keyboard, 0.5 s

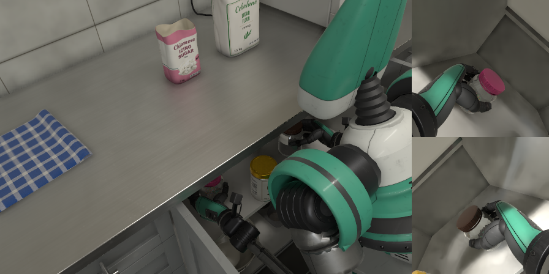R 202 853 885, -96 26 5, 6 1 100, 72, tips 16 5 125, 21 91 126, 4 91 125, -13 90 121, -28 88 110. L -72 856 693, 8 26 96, 100 0 -9, 71, tips 15 -4 125, 21 -90 126, 4 -91 125, -13 -91 121, -27 -88 109. Camera 944, -7 68 73, 99 10 0

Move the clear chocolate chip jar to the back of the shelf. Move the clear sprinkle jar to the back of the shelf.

R> a57 r3 w82 e4 x15 L> a56 r4 w77 x15
